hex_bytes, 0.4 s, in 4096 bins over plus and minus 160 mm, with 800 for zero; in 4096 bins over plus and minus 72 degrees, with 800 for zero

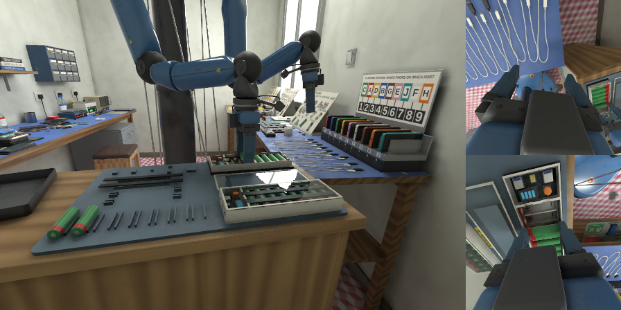R 35 193 563, 0 100 0, -21 0 98, 64. L 289 94 804, 12 99 -9, -33 -4 -94, 94. Base. Camera 1102, 0 33 94, 100 -1 0

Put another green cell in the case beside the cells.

7FB7FB7FE800800800297800800800800800800000800800800
